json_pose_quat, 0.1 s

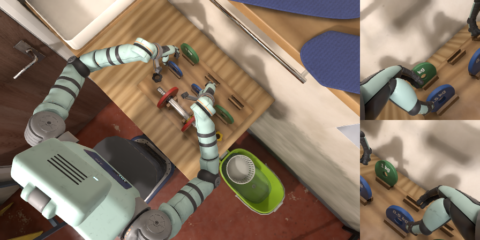R 571 -43 138, 1 30 -95, 100 -3 0, 42, tips 13 12 104, 17 67 106, 3 67 106. L 586 152 138, -2 -15 -99, -99 12 0, 41, tips 13 -13 104, 18 -67 105, 3 -67 105. Base. Camera 313 -148 1067, 10 10 -99, 65 -76 -1
{"right": {"position": [0.571, -0.043, 0.138], "rotation": [0.106, -0.708, -0.689, -0.110], "gripper": 0.042, "thumb": [0.013, 0.012, 0.104], "index": [0.017, 0.067, 0.106], "middle": [0.003, 0.067, 0.106]}, "left": {"position": [0.586, 0.152, 0.138], "rotation": [0.058, 0.660, -0.747, 0.052], "gripper": 0.041, "thumb": [0.013, -0.013, 0.104], "index": [0.018, -0.067, 0.105], "middle": [0.003, -0.067, 0.105]}, "base": [0.000, 0.000, 0.000]}

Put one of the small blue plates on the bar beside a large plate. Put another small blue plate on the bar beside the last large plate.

{"right": {"position": [0.574, -0.043, 0.127], "rotation": [0.105, -0.722, -0.673, -0.116], "middle": [0.003, 0.066, 0.106]}, "left": {"position": [0.589, 0.153, 0.128], "rotation": [0.057, 0.674, -0.735, 0.053], "gripper": 0.042, "index": [0.018, -0.066, 0.105]}}
